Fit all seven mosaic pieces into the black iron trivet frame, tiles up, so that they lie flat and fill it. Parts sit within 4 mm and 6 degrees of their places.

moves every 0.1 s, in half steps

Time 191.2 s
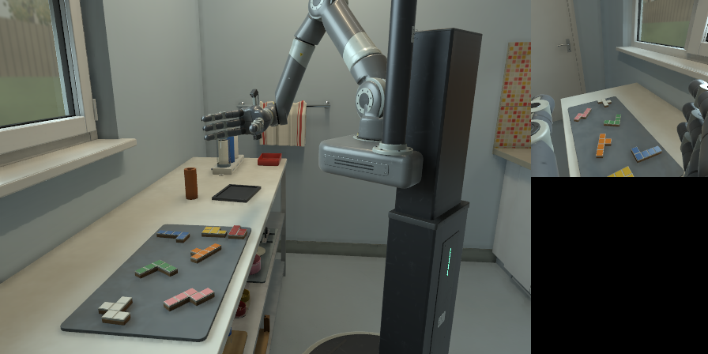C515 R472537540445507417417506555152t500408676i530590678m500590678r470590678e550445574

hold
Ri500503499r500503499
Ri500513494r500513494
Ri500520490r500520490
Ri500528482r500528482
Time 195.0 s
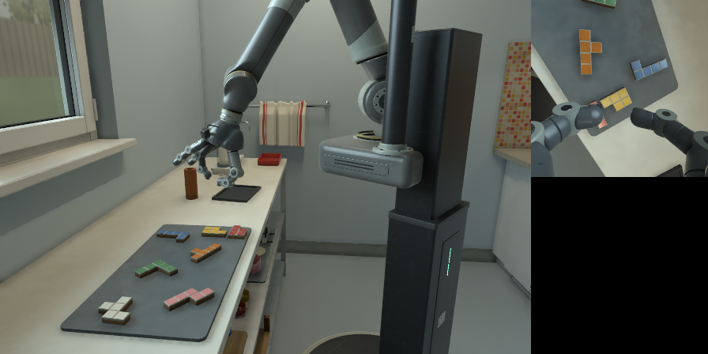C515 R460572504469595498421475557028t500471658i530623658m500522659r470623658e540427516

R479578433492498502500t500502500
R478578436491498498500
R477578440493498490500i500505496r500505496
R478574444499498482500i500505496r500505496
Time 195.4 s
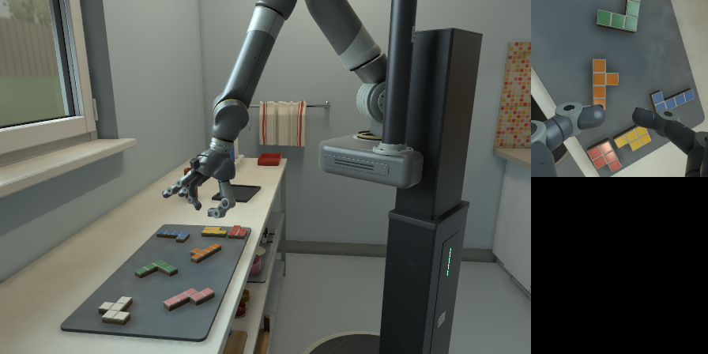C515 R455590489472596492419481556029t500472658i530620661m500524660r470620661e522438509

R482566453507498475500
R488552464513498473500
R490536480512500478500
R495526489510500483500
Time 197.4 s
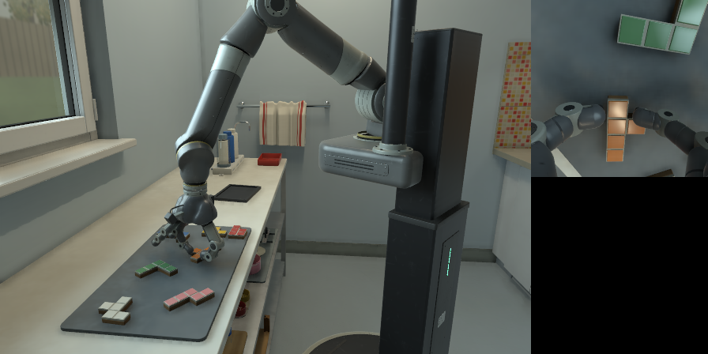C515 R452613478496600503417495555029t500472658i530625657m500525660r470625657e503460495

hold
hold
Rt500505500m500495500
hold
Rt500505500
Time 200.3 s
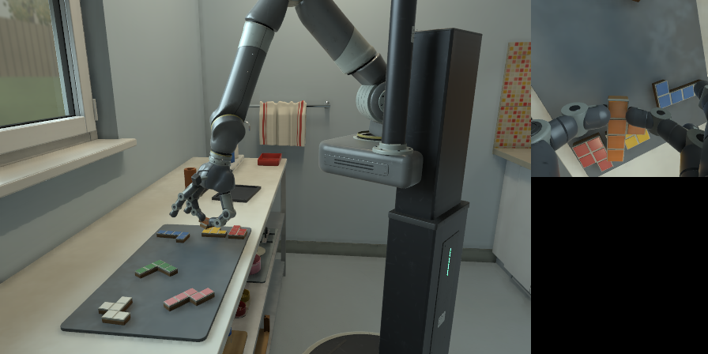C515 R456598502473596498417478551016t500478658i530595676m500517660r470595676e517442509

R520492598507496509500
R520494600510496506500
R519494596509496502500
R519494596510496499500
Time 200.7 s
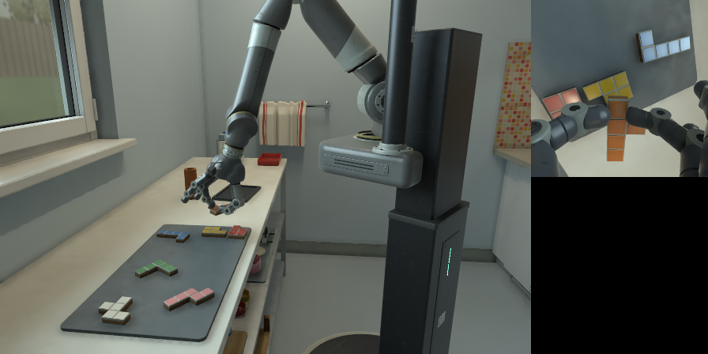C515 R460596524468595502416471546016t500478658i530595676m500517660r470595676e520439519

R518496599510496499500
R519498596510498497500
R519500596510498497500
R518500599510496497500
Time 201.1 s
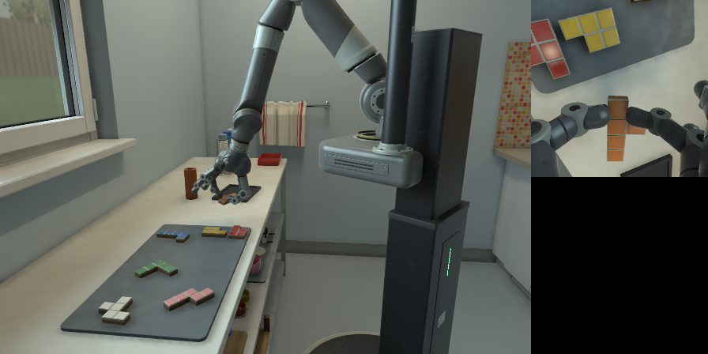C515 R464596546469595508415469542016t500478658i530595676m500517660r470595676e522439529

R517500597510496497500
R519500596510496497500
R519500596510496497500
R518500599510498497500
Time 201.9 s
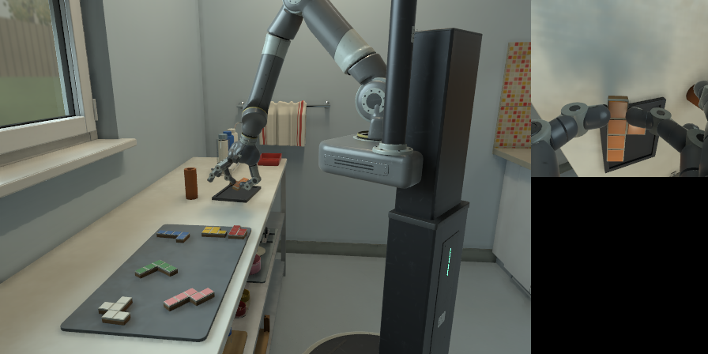C515 R472597590474595518410469532016t500478658i530595676m500517660r470595676e529443555

R517508597501496489500
R517510595497496488500e547536591
R517512597492494486500e547548591
R517518597486494481500
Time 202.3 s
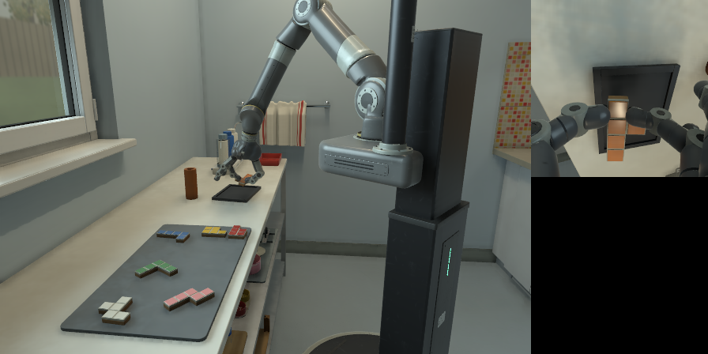C515 R476599612483597515406480529016t500478658i530595676m500517660r470595676e539452575

R513522584482494480500
R507524560483496484500
R504524536487498489500
R502522516492500494500
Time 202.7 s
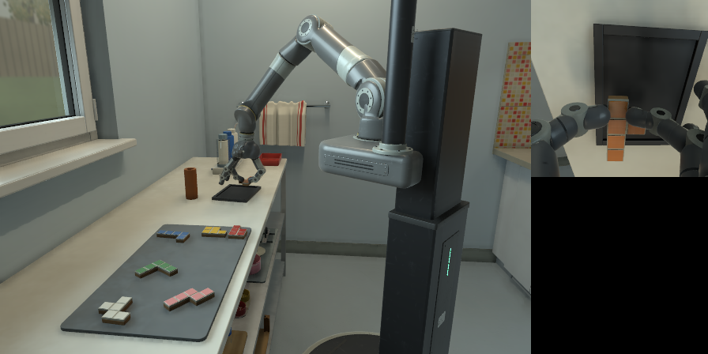C515 R478605626496600502404495527016t500478658i530595676m500517660r470595676e542466589

R502518506
R501510502
R500502500502498499500
R500500500
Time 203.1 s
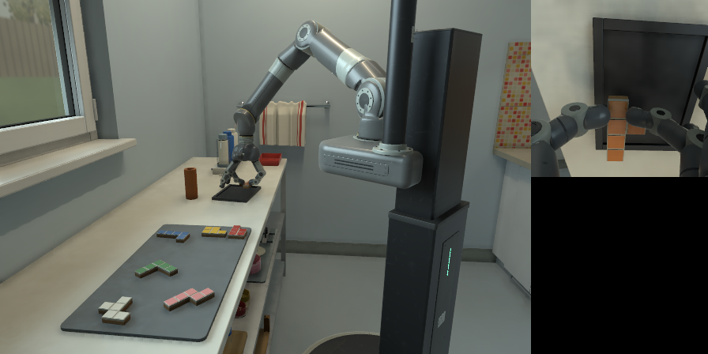C515 R478607626497600501404497527016t500478658i530595676m500517660r470595676e541469590

R500500500500500500500
hold
hold
R504502499
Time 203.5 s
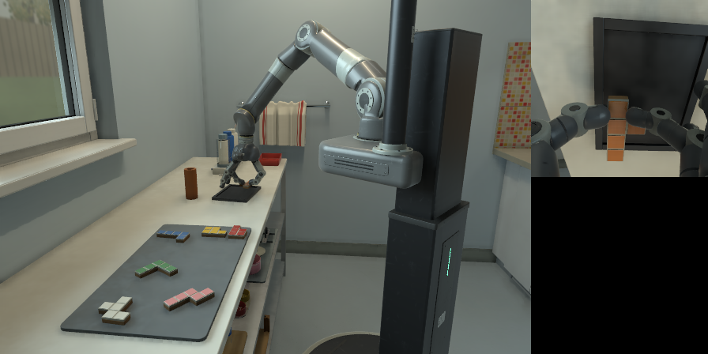C515 R478607626497600501404497527016t500478658i530595676m500517660r470595676e541469590

R508508500
R508510500502502499500
R506510500
R502510499
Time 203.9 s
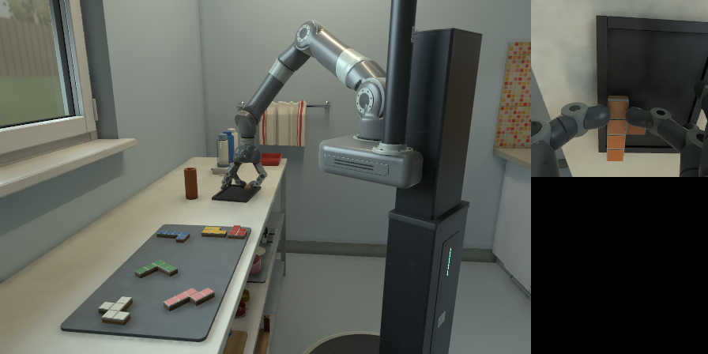C515 R479609626497600502404497528016t500478658i530595676m500517660r470595676e540469590

R502512499
R500514500
R500514500
R502508501
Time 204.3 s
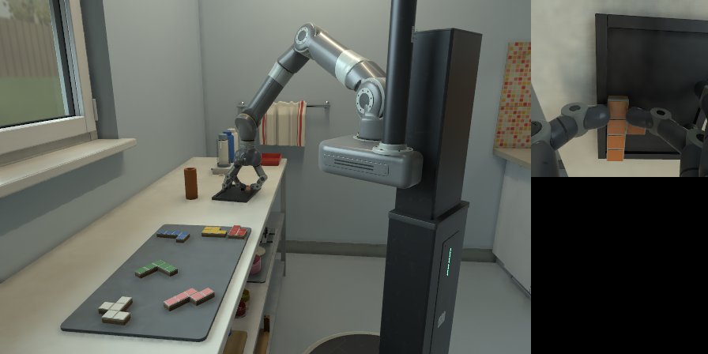C515 R479612626497600502404497528016t500478658i530595676m500517660r470595676e540471591

R505502503
R504500501
hold
hold
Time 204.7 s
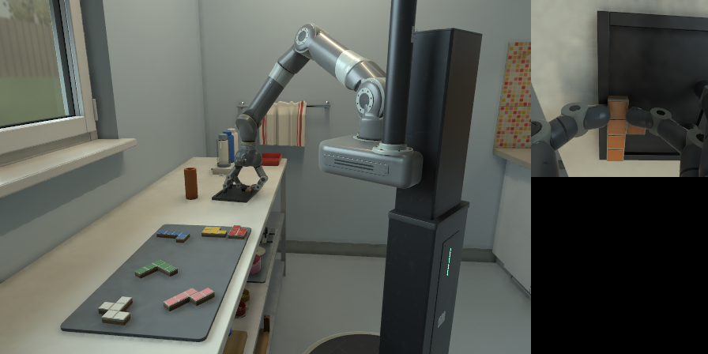C515 R480613627497600502404497528016t500478658i530595676m500517660r470595676e540471591

Rt500507496i500499500m500489494r500499500
Rt500503499m500496498
Rt500499500i500501500m500501500r500501500
Rt500498500i500501500m500502500r500501500
Rt500496500m500504500
Rt500497500i500508496m500505500r500508496
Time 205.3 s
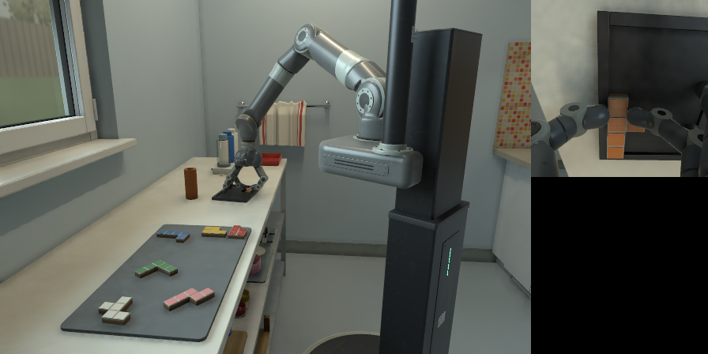C515 R480613627497600502404497528019t500476658i530596676m500519660r470596676e540471591

Rt500499500i500517491r500517491
Ri500519489r500519489
Ri500516489r500516489
Ri500510492r500510492
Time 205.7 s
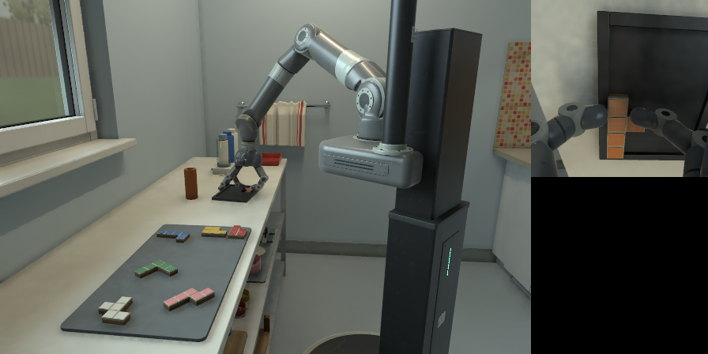C515 R480613627497600502404497528024t500475658i530614666m500522660r470614666e540471591

Rt500501500i500510492r500510492
Ri500507494r500507494
hold
R499496498t500497500i500501499m500503500r500501499
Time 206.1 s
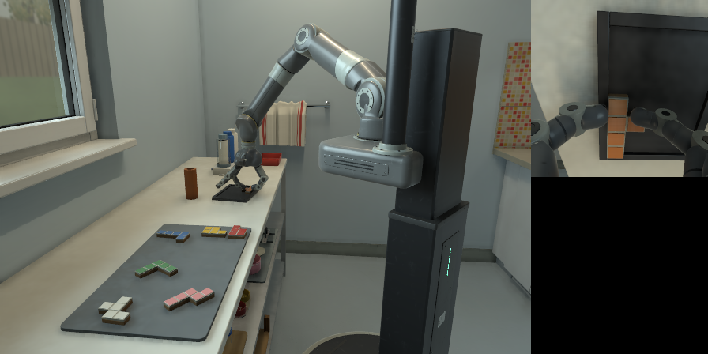C515 R480613627497600502404497528023t500476658i530622659m500522660r470622659e540471591

R500480492503498503500i500504497r500504497
R496462478506496507500
R490456449513488509500i500502498r500502498
R481462420518480513500
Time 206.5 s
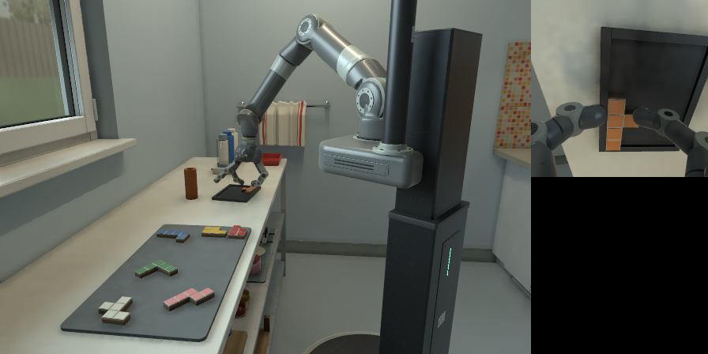C515 R479606621492599507403491523029t500473658i530625657m500525661r470625657e541462585

R477470403516476514500
R475478399514476513500
R475484399511478509500
R474486399509478508500
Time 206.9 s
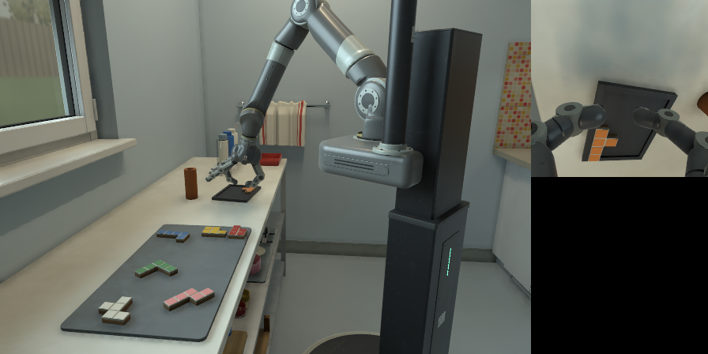C515 R473601599480597516402479504029t500473658i530624657m500525661r470624657e534449568

R474488401506478507500
R477492403504478505500
R475494403503478503500
R473494399503478503500
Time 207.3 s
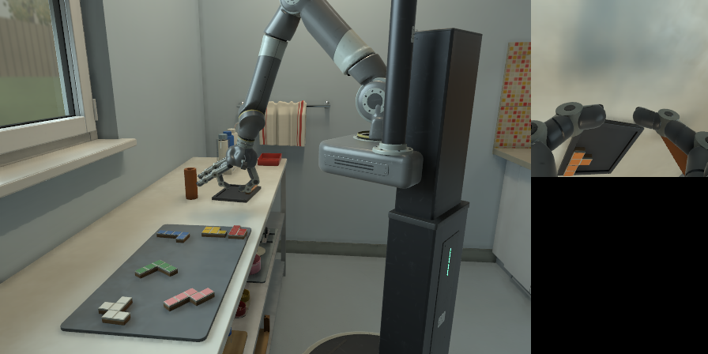C515 R468598577473595515404475486029t500473658i530624657m500525661r470624657e525443548

R473492397501478502500
R473494397500478500500
R473496399500476500500
R473496397498476501500
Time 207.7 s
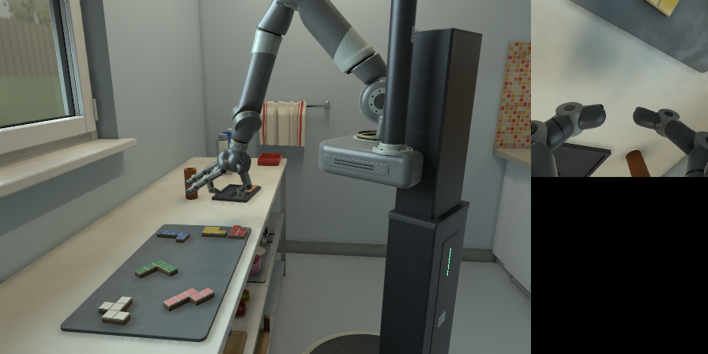C515 R462597554469595511409474469029t500473658i530624657m500525661r470624657e520441532

R473496397498478501500
R473498399500478500500
R473498397500478500500
R473498397498478501500
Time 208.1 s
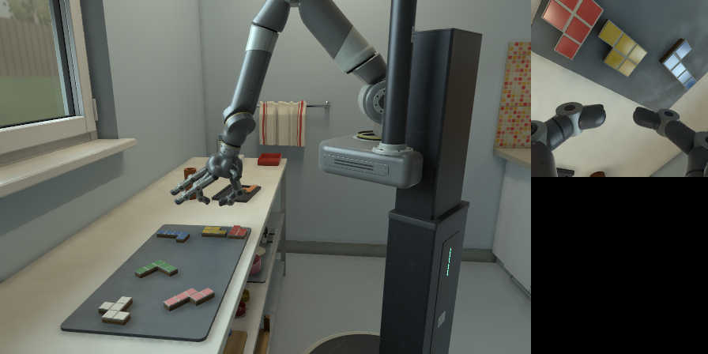C515 R456596530468595505415474454029t500473658i530624657m500525661r470624657e518441521

R473498399498478501500
R473498399498478501500
R471498398499478502500
R473500399499478502500
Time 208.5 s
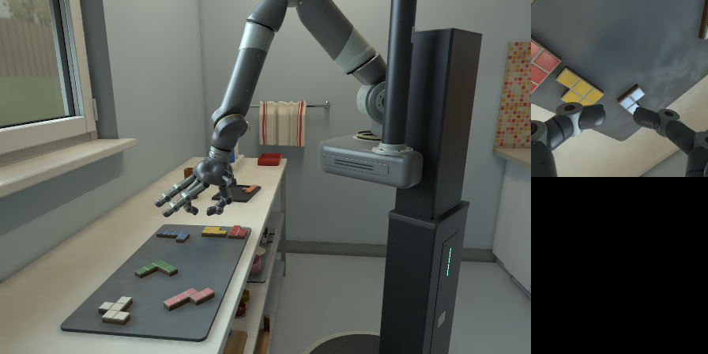C515 R450596507467594499424473441029t500473658i530624657m500525661r470624657e517442512

R473500397499478502500
R473500399501478502500e483516478
R473500399501478502500e482518482
R472502400499478502500e482520480
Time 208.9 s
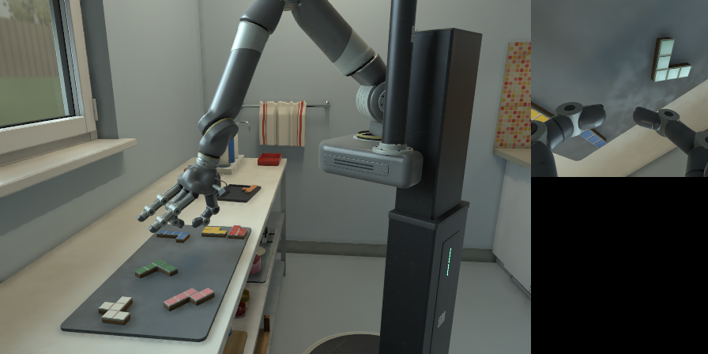C515 R444596484467594493436472428029t500473658i530624657m500525661r470624657e513445507

R473502397500478500500e478524481
R471502398502478499500e473528487
R471502398502478499500
R472504400501478498500
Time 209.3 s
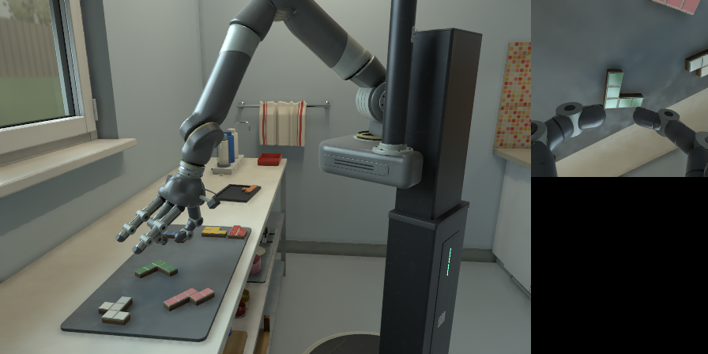C515 R438597461469594489449474418029t500473658i530624657m500525661r470624657e507452503

R473504397502476493500
R471506398504476493500
R469508399507476490500
R471508398509476487500
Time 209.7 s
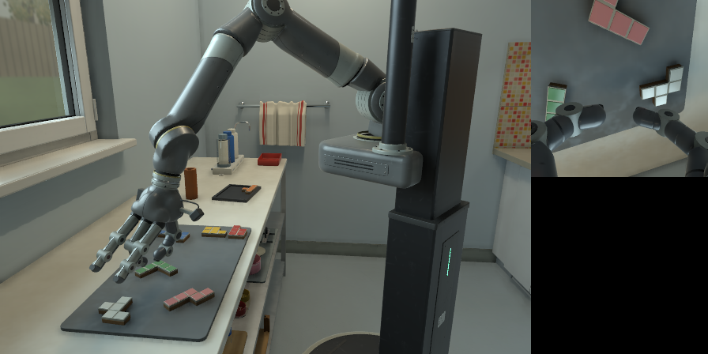C515 R432598438478597489464481409029t500473658i530624657m500525661r470624657e498465499

R472510408508480485500
R478512421510482483500
R480514431510482483500
R482518445510486485500
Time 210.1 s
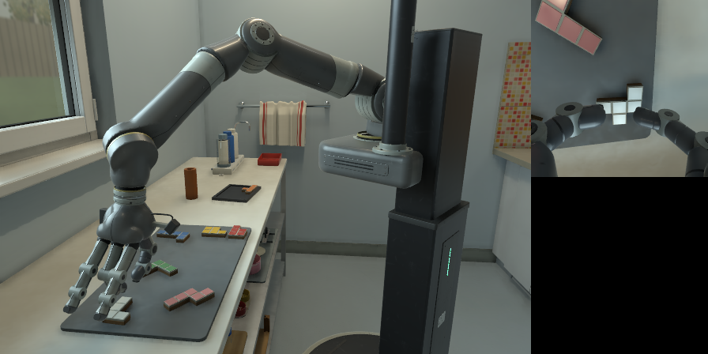C515 R427601419492600494476493403029t500473658i530624657m500525661r470624657e492484486

R487520462509490487500
R494520479504494493500
R498516492501498498500
R499508498
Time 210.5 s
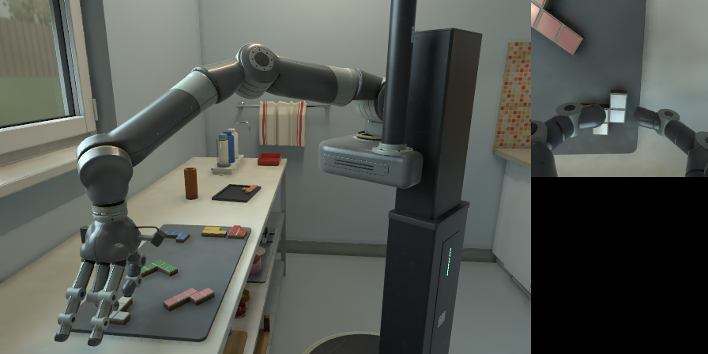C515 R426606414500600499481499402029t500473658i530624657m500525661r470624657e492497478

hold
hold
hold
hold
R496508501500502500500
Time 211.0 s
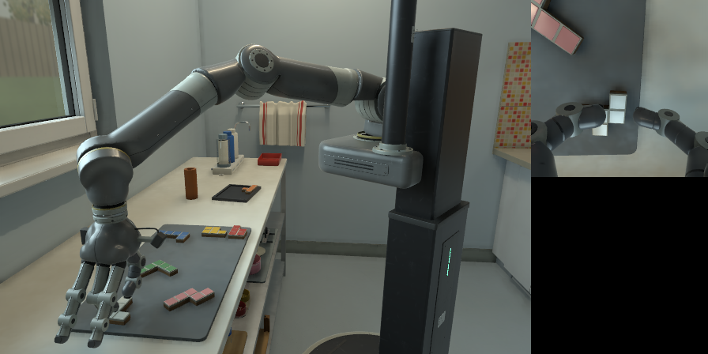C515 R426606414500600499481499402029t500473658i530624657m500525661r470624657e492497477

R492518502
R494522502
R498522501
R500518500
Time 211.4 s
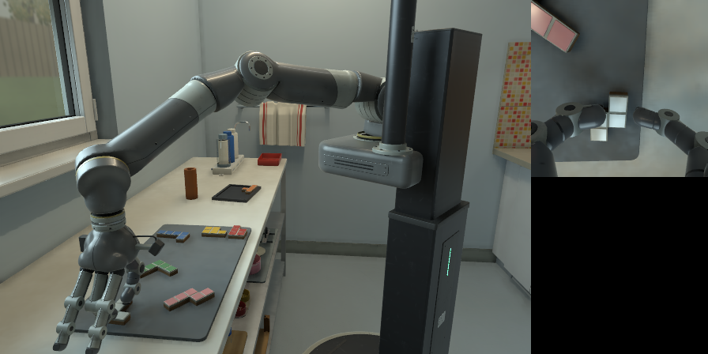C515 R425610414500600499480499402029t500473658i530624657m500525661r470624657e491501476

R500518500
R500514500
R500506500
R500500500
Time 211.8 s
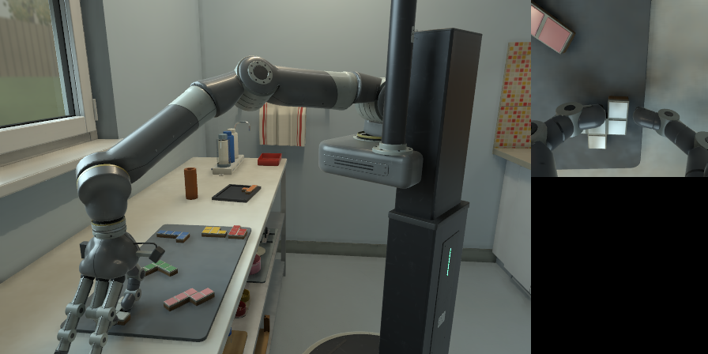C515 R425613414500600499480499402029t500473658i530624657m500525661r470624657e491503476

Rt500505500m500495500
Rt500506500
Rm500494500
Rt500504500m500494500
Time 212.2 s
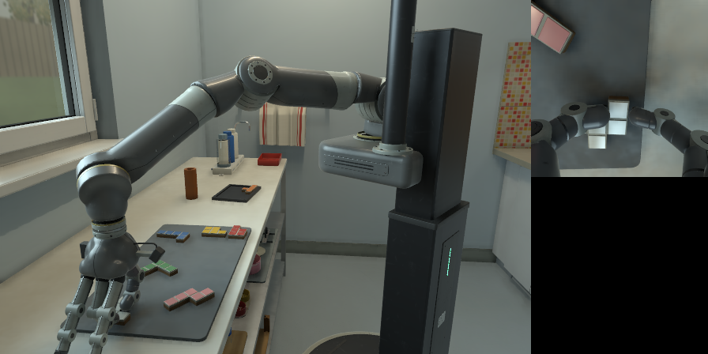C515 R425613414500600499480499402019t500478658i530624657m500520661r470624657e491503476

Rm500494500
Rt500503500m500494500
Rt500500499m500497498
Rt500503497i500495504m500492495r500495504
Rt500507495i500493506m500487492r500493506
